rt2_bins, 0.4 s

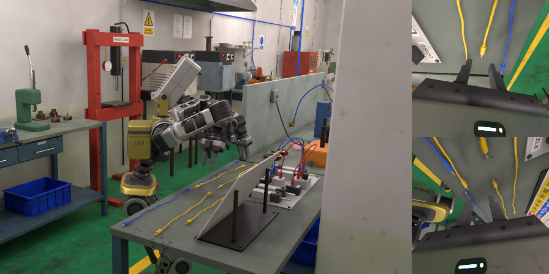R 253 -152 118, -26 -33 -91, 71 -70 6, 38. L 504 193 71, 23 18 -96, -64 77 -1, 38. Base. Camera 10 -1972 672, 12 97 -22, 99 -12 4

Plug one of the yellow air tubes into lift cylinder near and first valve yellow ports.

0 105 134 103 95 172 134 168 125 125 123 165 90 137 167 128 128 128
